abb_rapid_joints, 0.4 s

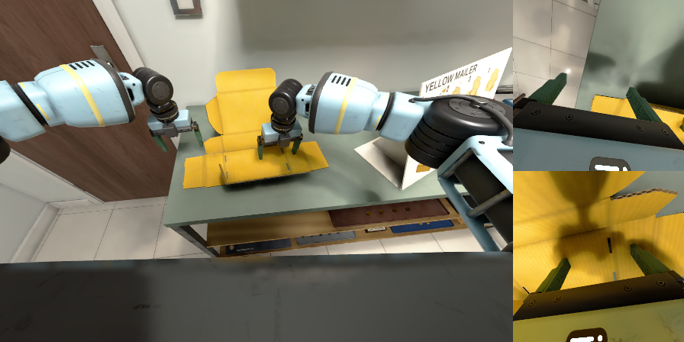R joints 111 18 -97 76 87 -80 49, 568 -83 15, 1 0 -100, 17 -99 0, 110. L joints 119 34 -107 76 97 -76 50, 595 244 33, -1 0 -100, 16 -99 0, 110. Torso joints 414. Base. Head -1 55. Camera 179 -1 469, 57 -1 -82, -2 -100 0
T_ROB_R: MoveAbsJ [110.6,18.2,-96.6,76.5,86.7,-80.4,49.0], vmax, fine, tool0;
T_ROB_R: g_MoveTo 110.0;
T_ROB_L: MoveAbsJ [119.2,34.4,-107.4,76.2,96.8,-75.8,49.9], vmax, fine, tool0;
T_ROB_L: g_MoveTo 110.0;
Set_torso [413.6];
Set_base [0.0,0.0,0.0];
Set_head [-1.2,55.4];

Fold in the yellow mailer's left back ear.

T_ROB_R: MoveAbsJ [109.1,18.5,-97.0,75.8,86.4,-78.6,47.7], vmax, fine, tool0;
T_ROB_L: MoveAbsJ [121.0,33.8,-107.8,82.9,96.2,-75.8,57.0], vmax, fine, tool0;
T_ROB_L: g_MoveTo 109.0;
Set_torso [411.9];
Set_head [-1.3,55.3];
